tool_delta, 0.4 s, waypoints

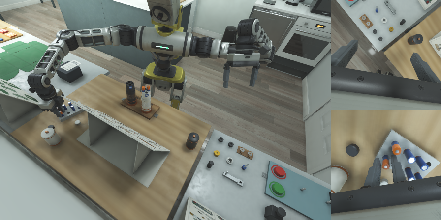R -493 660 521, 0 100 0, 6 0 100, 22. L 336 400 510, 7 88 -47, -99 0 -16, 110. Base. Camera 704, 5 75 66, 100 -7 0

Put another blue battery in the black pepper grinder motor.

R500500500500500500486
